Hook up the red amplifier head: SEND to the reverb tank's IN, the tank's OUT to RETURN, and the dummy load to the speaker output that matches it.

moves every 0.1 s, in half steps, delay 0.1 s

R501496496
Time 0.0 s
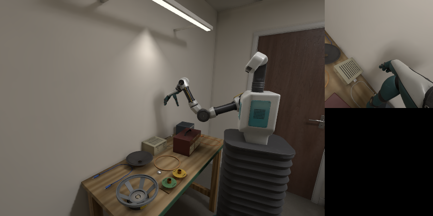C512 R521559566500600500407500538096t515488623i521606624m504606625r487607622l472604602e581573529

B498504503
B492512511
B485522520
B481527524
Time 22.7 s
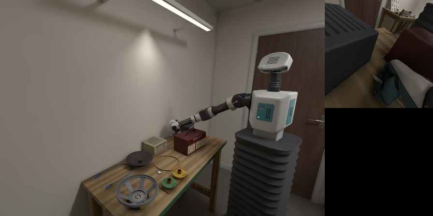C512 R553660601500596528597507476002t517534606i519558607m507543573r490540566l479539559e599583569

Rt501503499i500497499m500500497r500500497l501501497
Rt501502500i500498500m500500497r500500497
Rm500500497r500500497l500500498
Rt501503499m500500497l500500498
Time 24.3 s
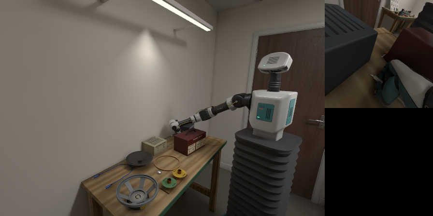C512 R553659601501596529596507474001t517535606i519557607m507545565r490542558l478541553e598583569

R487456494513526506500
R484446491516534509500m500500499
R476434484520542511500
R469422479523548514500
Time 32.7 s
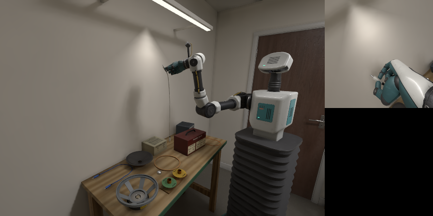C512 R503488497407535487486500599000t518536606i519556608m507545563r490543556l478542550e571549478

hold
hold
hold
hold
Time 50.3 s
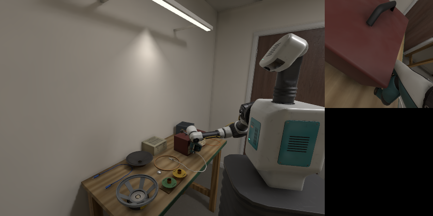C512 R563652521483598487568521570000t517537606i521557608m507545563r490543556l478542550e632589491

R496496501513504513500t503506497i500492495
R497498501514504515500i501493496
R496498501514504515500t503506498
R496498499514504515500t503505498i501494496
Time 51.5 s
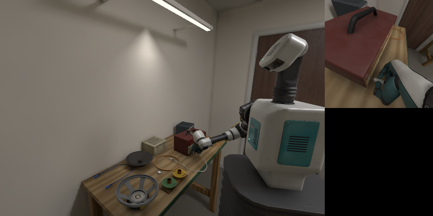C512 R562652522459590512568521570000t518535607i519557608m507545563r490543556l478542550e642587489

hold
hold
hold
hold
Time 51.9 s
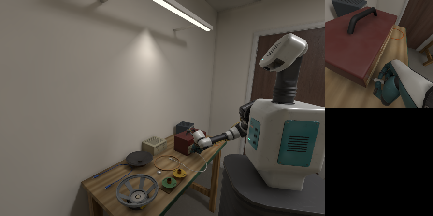C512 R562651522459590512568521570001t518535607i519557608m507545563r490543556l478542550e642587489

R498498499
Rt501507497i501494496l501500501
R501498496t502511495i502490494m500500501r500500501
R502498492
R506498489t502509496i502491495m499500500r500500499
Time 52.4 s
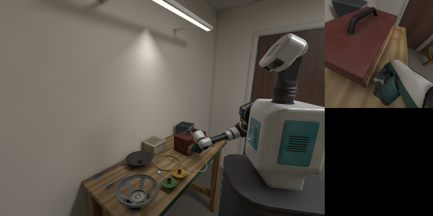C512 R562651522459590512568521571000t518535607i519557608m507545563r490543556l478542551e643586489

R506498489t501505498i501495497m500500499l500500499
hold
hold
hold
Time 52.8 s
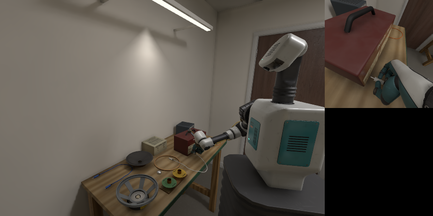C512 R563652521459590512568521571000t519536607i519557608m506545563r490543556l478542550e644585490

R498496499506500496500
R498496499509500490500
R497498497512500489500
R497498495511500491500
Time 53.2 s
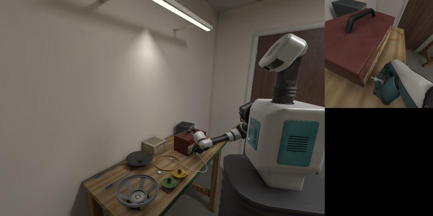C512 R564651521461591515568517571000t519536607i519557608m507545562r490543555l478542550e643590486

R497498495511500491500
R497498497512500489500t500504498
R496498499512500489500
R498498499509500490500
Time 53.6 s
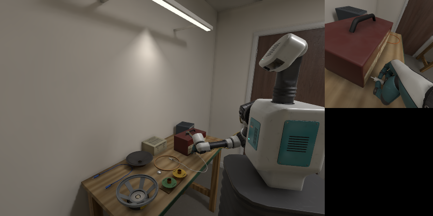C512 R564651521468592522569507572000t519536607i519557608m507545562r490543555l478542550e640601477

R499496497506498494500
hold
R499498497502500501500
hold
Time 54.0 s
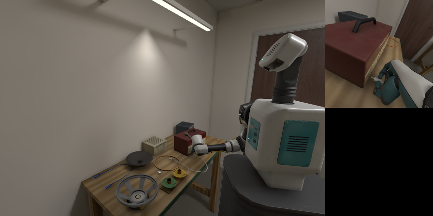C512 R564651521472592526568500573000t519536607i519557608m507545562r490543555l478542550e638605473

hold
hold
R496496499
R496498501498502499500
R493498502
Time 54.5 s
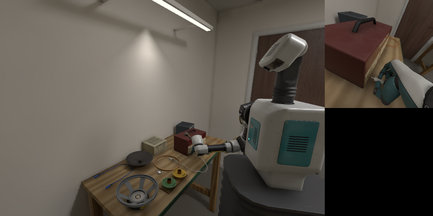C512 R563651521472592526569500573000t519536607i519557608m507545562r490543555l478542550e638605472

R492498504
R492498504
R492498504
R493496502
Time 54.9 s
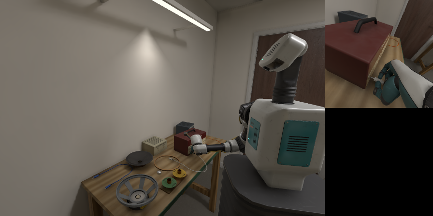C512 R562652522472592526569501572000t519536607i519557608m507545562r490543555l478542550e636606473

R493496502
hold
hold
Rt500506497i501493496
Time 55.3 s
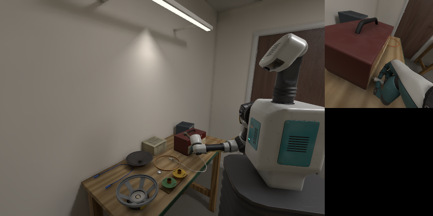C512 R562652523472592526569501572000t518536607i519557608m507545562r490543555l478542550e635606473

Rt501507496i502492495
Rt501508496i502491495
Rt501510495i502490494
Rt501511494i502488492
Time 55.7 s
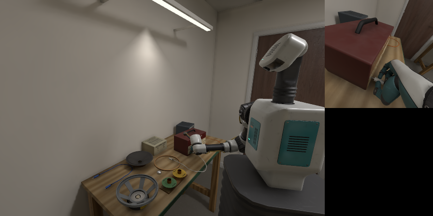C512 R562652523472592526569501572000t518536606i519557608m507545562r490543555l478542550e635606473

hold
Rt501510495i502489493
Rt501511494i501488492
Rt501515492i502485490r500500501l501500501
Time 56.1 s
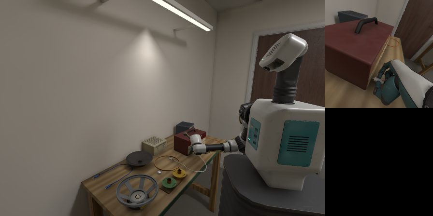C512 R562652523472592526569501572000t518536607i520557608m507545562r490543555l478542550e635606473

R494496500t503520487i504480485
R491496501t503519488i505481486
R486496504t503521486i505479484
R486496506r500500499
